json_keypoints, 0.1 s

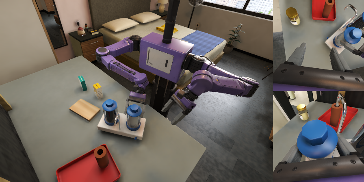R 540 80 178, 80 32 -50, 41 -91 6, 86. L 523 269 298, 50 -29 -82, -50 -87 0, 68. Base. Camera 949 352 834, -61 -39 -69, -57 82 4
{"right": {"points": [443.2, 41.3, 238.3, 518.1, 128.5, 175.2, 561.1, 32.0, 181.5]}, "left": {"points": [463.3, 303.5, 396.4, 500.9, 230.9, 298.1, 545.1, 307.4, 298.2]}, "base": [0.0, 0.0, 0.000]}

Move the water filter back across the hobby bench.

{"right": {"points": [450.0, 11.3, 242.8, 513.3, 103.3, 177.8, 566.5, 24.4, 188.5]}, "left": {"points": [460.7, 303.0, 397.4, 498.5, 230.5, 299.1, 542.7, 307.0, 299.4]}, "base": [0.1, 0.0, 0.000]}
